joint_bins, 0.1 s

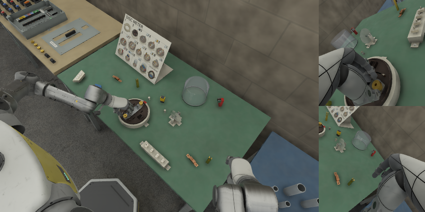R joints 32 106 -41 126 94 -37 7, 525 -438 312, 0 0 -100, 87 50 0, 54, tips 11 2 134, 16 99 135, 7 47 80, -11 43 71. L joints 24 54 -59 126 23 -53 38, 507 152 73, 5 -3 -100, -76 64 -6, 26, tips 15 -30 134, 25 -72 136, 6 -72 135, -11 -73 131. Torso joints 871. Base. Camera 229 -372 1044, 39 36 -84, 68 -73 1

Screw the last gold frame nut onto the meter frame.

128 128 128 128 128 128 128 134 128 128 128 128 128 128 128 128 128 128 128 128 128 128 128 128 128 128 128 59 128 127 128 128 130 128 128 128 128 128 129 128 128 128 128 128
